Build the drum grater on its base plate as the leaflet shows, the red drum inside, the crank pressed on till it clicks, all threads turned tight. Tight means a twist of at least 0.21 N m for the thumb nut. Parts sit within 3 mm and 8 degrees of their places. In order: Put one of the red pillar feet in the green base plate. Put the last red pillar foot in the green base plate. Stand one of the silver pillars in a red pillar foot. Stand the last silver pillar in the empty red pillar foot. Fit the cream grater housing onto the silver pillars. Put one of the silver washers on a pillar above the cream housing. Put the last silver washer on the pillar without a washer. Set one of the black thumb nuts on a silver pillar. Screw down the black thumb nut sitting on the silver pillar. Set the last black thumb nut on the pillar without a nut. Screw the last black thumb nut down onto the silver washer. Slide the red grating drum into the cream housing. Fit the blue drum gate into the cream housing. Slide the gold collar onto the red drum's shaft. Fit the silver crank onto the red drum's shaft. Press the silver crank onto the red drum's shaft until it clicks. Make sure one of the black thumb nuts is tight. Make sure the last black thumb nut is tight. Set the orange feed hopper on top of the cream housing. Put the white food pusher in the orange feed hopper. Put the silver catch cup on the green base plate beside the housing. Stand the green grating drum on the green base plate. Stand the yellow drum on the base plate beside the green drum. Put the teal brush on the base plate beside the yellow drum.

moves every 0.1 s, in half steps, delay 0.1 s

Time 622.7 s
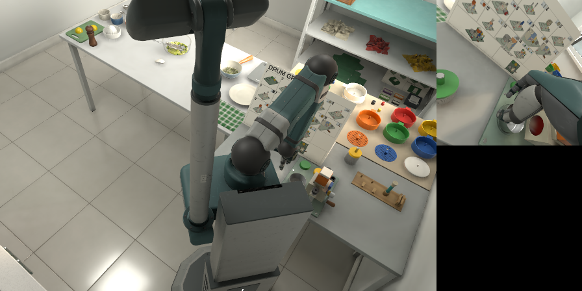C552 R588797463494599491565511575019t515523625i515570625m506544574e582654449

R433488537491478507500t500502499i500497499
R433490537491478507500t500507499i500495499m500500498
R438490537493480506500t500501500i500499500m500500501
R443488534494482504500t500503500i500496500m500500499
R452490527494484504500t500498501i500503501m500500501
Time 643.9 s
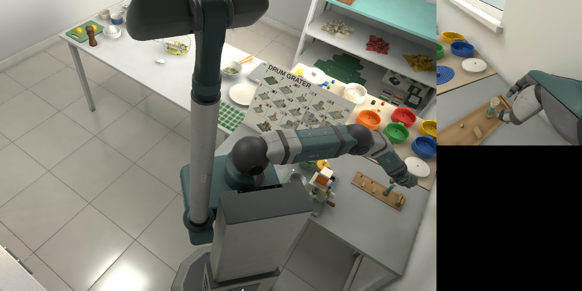C552 R712792440507594533598500479021t515521624i515572626m507543574e612688410

R515514518500498500500
R519518524
R517518523500498500500
R510532514
R504544506t500505500i500495500
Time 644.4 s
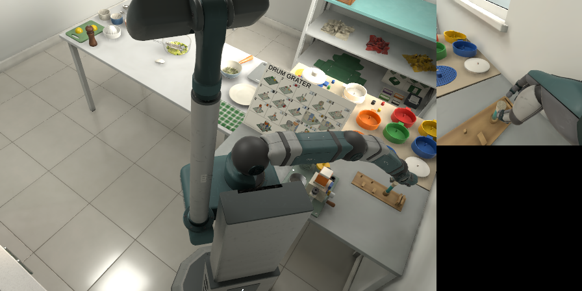C552 R716796444506594533598500481021t515521624i515572626m507543574e612698412

R502536501i500496499
R500518500t500505500i500495500
R500504500t500504499i500497499
Rt500501500i500499500
R500500500t500503499i500498499m500500499
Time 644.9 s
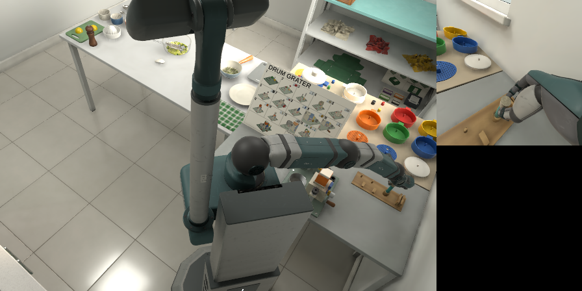C552 R716803444506594533598500481012t515527624i516567625m507543574e610708411

Rt500503501i500497501m500501500
Rt500503500
Rt500503501m500500501
Rt500504500i500494500
Rt500504500i500494500
